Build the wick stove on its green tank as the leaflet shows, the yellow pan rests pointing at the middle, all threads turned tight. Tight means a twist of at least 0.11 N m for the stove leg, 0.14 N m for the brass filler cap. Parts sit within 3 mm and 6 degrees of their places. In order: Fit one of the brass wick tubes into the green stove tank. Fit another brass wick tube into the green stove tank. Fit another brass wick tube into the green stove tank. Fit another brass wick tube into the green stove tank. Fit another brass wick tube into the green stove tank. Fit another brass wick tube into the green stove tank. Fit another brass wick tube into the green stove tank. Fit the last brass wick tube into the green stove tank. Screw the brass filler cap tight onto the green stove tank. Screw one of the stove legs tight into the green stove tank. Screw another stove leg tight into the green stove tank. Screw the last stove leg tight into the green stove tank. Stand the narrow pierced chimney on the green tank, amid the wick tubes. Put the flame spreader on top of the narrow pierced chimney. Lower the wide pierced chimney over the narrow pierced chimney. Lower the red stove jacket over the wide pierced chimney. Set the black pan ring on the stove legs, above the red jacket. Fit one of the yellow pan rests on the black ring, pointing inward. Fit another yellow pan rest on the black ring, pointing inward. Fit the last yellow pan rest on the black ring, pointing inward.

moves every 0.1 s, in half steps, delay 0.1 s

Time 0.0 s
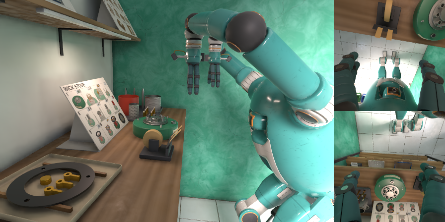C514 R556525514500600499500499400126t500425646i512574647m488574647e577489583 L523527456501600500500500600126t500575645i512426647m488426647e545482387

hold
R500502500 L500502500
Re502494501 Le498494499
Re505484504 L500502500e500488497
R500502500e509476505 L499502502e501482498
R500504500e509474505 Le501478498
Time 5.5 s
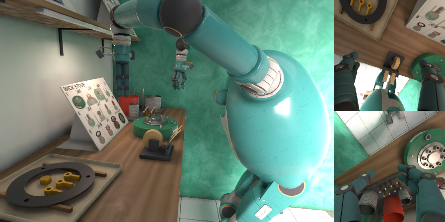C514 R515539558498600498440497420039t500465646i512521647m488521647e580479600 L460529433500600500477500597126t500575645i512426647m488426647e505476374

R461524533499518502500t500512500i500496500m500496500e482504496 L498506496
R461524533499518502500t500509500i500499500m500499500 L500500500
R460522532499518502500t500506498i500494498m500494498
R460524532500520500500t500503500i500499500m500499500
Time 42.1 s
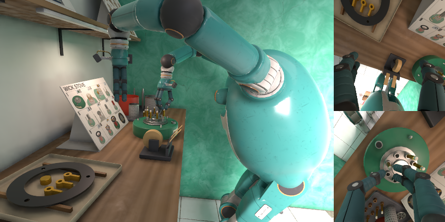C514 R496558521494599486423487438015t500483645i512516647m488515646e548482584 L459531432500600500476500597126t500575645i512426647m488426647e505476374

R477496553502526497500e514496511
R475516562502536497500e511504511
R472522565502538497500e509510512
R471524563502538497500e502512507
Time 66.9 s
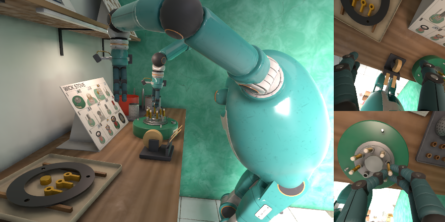C514 R486559526495600506483493598000t500490645i512510648m488505645e540472569 L459531432500600500476500597126t500575645i512426647m488426647e505476374

hold
R499504502500498500500
R497508500503498500500
R497510500
R500512500
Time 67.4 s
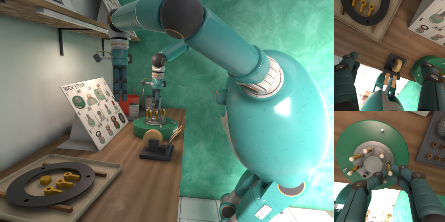C514 R485560526495600507482492598000t500490645i512510648m488505645e540472569 L459531432500600500476500597126t500575645i512426647m488426647e505476374

R500514500
R500516500
R498516499
R501514498
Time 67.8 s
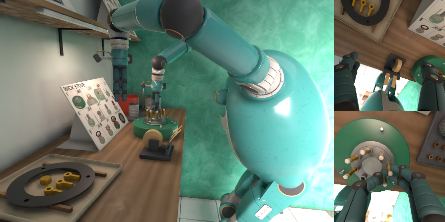C514 R485564526495600507482492598000t500490645i512510648m488505645e538474568 L459531432500600500476500597126t500575645i512426647m488426647e505476374

R500508500
hold
hold
hold
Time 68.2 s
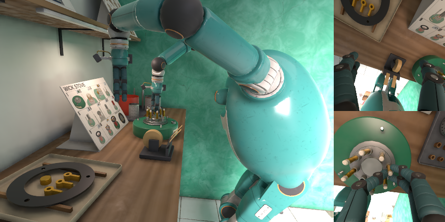C514 R485565526495600507482492598000t500490645i512510648m488505645e538475568 L459531432500600500476500597126t500575645i512426647m488426647e505476374

Rt500502499i500497499
Rt500499500i500499500
Rt500498500i500502500m500502500
Rt500497500i500503500m500503500
R500500500t500496500i500504500m500505500
Rt500495500i500506500m500507501
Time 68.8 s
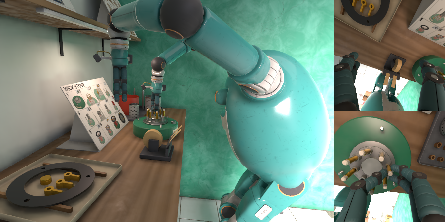C514 R485565526495600507482492598005t500487646i512512648m488507645e538475568 L459531432500600500476500597126t500575645i512426647m488426647e505476374

Rt500497500i500504499m500507501
Ri500502499
Rm500503500
Rm500502500
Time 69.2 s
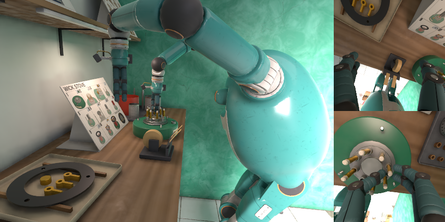C514 R485565526495600507482492598014t500484646i512516647m488514646e538475568 L459531432500600500476500597126t500575645i512426647m488426647e505476374

R500492500
R500480500
R500466503
R498456509
R493462532500496500500t500499500i500501500m500501500
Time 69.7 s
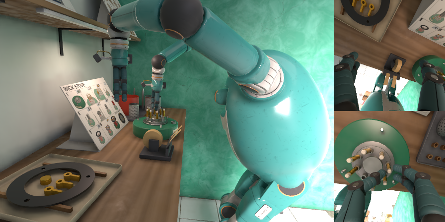C514 R485559526495600507482492598014t500484646i512516647m488515646e540472570 L459531432500600500476500597126t500575645i512426647m488426647e505476374

R482484565500488500500e523498528
R478506587498482499500
R477516594498482499500t500499500
R478520597501482498500
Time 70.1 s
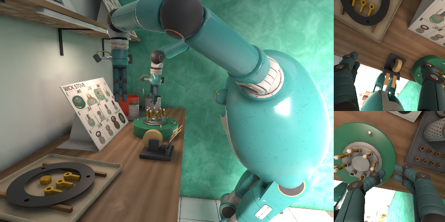C514 R481557541494600506473492596016t500483646i512516647m488516646e545475577 L459531432500600500476500597126t500575645i512426647m488426647e505476373

R479522595501480498500
R481522596500480500500
R481520596500480500500e516524525
R481518596500480500500e508526519
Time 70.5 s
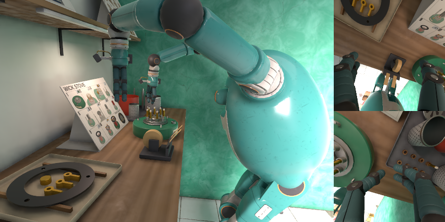C514 R476562563494600505459493591017t500482646i512517647m488516646e548482584 L459531432500600500476500597126t500575645i512426647m488426647e505476373

R482518598500480500500e508530519
R487520599500480500500e503530515
R485516597502480501500
R486516593502480501500
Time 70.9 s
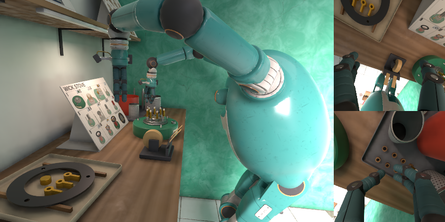C514 R473565582494600504447493585017t500482646i512517647m488516646e549487587 L459531432500600500476500597126t500575645i512426647m488426647e505476374

R488524584501482498500
R488528567500486500500
R493532545502492501500
R496526528
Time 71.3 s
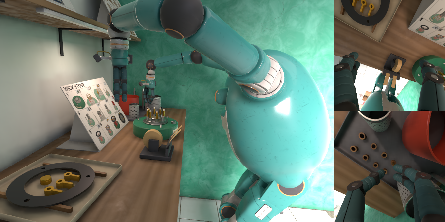C514 R470570600493600503437493577017t500482646i512517647m488516646e547495587 L459531432500600500476500597126t500575645i512426647m488426647e505476374

hold
hold
hold
hold
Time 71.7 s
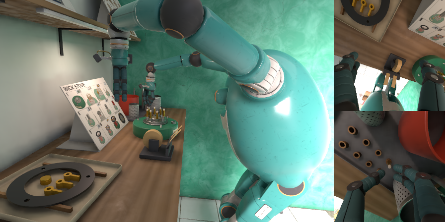C514 R469573604493600504436492576017t500482646i512517647m488516646e546498587 L459530432500600500476500597126t500575645i512426647m488426647e505476374

R499518502499500502500
R500536503
R500542503499500502500
R499536502
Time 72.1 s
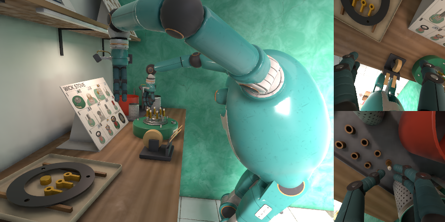C514 R469579604492600504436492576017t500482646i512517647m488516646e545502587 L459531432500600500476500597126t500575645i512426647m488426647e505476374

R500524500
hold
hold
Rt500504500i500495500m500496500
Rt500505500
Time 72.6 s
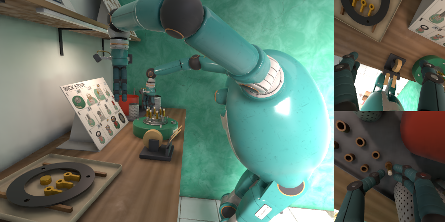C514 R469583604491600504436492576017t500482646i512517647m488516646e545503587 L459530432500600500476500597126t500575645i512426647m488426647e505476374

Rt500505500i500494500m500495500
Rt500505500i500494500m500495500
Rt500505500i500494500m500495500
Rt500505500i500494500m500495500
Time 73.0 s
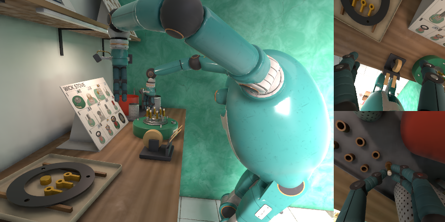C514 R469583604491600504436492576005t500488646i512510647m488511647e545503587 L459531432500600500476500597126t500575645i512426647m488426647e505476374

Rt500500499i500499499m500495500
Rt500502499i500496498m500499500
Rt500506498i500494497m500499499
Rt500507498m500499499
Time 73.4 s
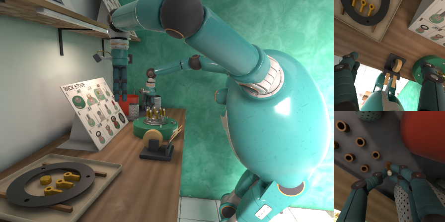C514 R469582604491600504436492576002t500488646i512510647m488506647e545503587 L459531432500600500476500597126t500575645i512426647m488426647e505476374

R500498500t500506498i500494498
R500488500e501486498
R501474498t500504498
R501460493500498500500
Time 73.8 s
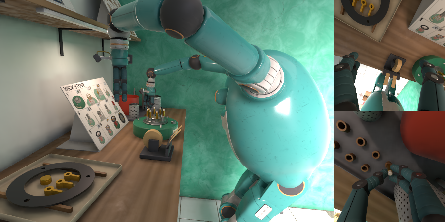C514 R469582604491600504436492576000t500490646i512510648m488506646e545502587 L459531432500600500476500597126t500575645i512426647m488426647e505476374

R501452488500494500500
R506458479501482498500
R509468472502470497500
R510476467501464496500
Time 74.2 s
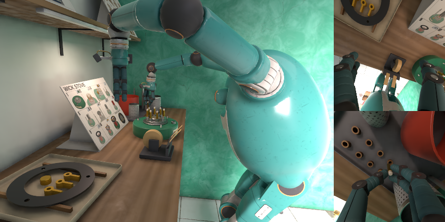C514 R470572600492600504429491570000t500491645i512510648m488506646e548495589 L459530432500600500476500597126t500575645i512426647m488426647e505476374

R508480463501462496500
R510484462501462496500e510480500
R511484460500462497500e507478501
R511486460500464497500
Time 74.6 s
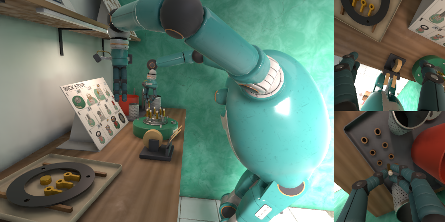C514 R472568594493600503413493549000t500491645i512510648m488506646e550492589 L459531432500600500476500597126t500575645i512426647m488426647e505476374

R511490460501464496500
R511488460501462496500
R511490460500462497500
R509488459500464497500
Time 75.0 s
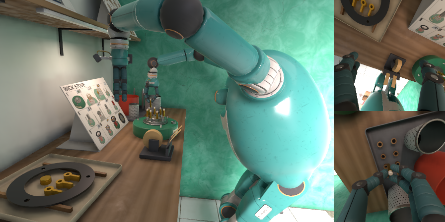C514 R475565585495600502403495523000t500491645i512510648m488506646e551489589 L459530432500600500476500597126t500575645i512426647m488426647e505476374

R510488457500464497500
R512490459500462497500
R511490460500462497500
R511490460500464497500e499486494
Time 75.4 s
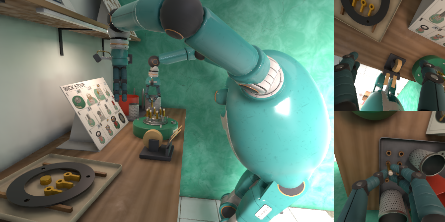C514 R478562574496600501401496490000t500491645i512510648m488506646e552487589 L459531432500600500476500597126t500575645i512426647m488426647e505476374

R509490459500464497500
R509488459500464497500
R508490463498466499500
R506494479500478500500
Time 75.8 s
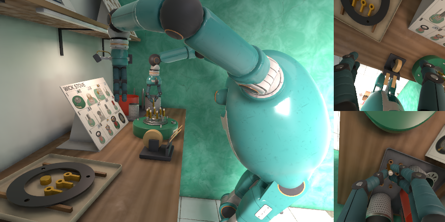C514 R480560565498600500407498463000t500491645i512510648m488506646e551485588 L459531432500600500476500597126t500575645i512426647m488426647e505476374

R502498494
hold
hold
R504496482498484499500
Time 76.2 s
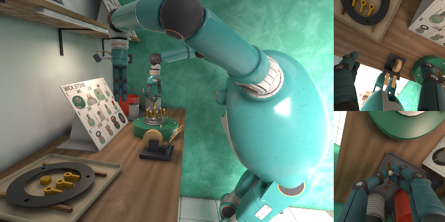C514 R480559564498600500410498457000t500491645i512510648m488506646e552485588 L459531432500600500476500597126t500575645i512426647m488426647e505476374

R509490466500468497500
R509488459500464497500
R509486459498464499500
R509486459498462499500e495488491
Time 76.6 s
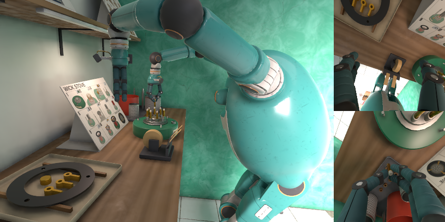C514 R482557556499600499421499438000t500491645i512510648m488506646e550484587 L459531432500600500476500597126t500575645i512426647m488426647e505476373

R511488460500462497500i500492497
R509488459500462497500
R509488459498464499500
R508486461498464499500
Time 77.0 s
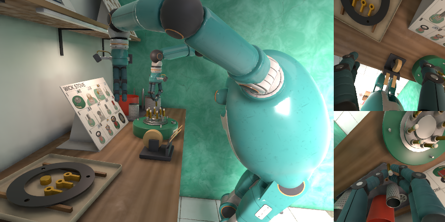C514 R485554547500600499442499418000t500490645i512510648m488506646e549483585 L459531432500600500476500597126t500575645i512426647m488426647e505476374

R508486461497462498500
R509486459497462498500
R511486460498464499500e490492487
R508486461498464499500e491488485
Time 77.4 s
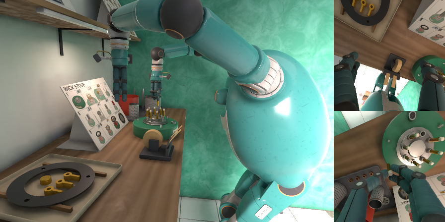C514 R487551538502600498468498405000t500490645i512510648m488506646e547482582 L459531432500600500476500597126t500575645i512426647m488426647e505476374

R508486461498462499500
R508486461497462498500
R509490459497464498500
R509490459497464500500
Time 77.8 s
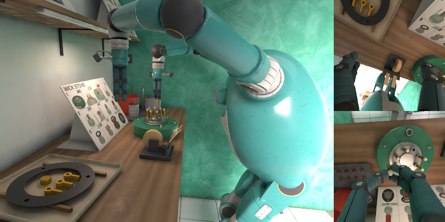C514 R489548531503600497493498400000t500490645i512510648m488506646e545481580 L459531432500600500476500597126t500575645i512426647m488426647e505476374

R509490459497462500500
R509494459497462498500
R509498459497464498500e483498479
R509502459497464500500e485498481
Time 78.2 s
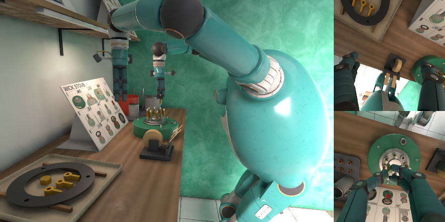C514 R491547520505600496525495403000t500490645i512510648m488506646e540481575 L459531432500600500476500597126t500575645i512426647m488426647e505476374

R508508461497464500500e485504483
R508518463496462499500
R506526469496464499500
R504536478497468500500
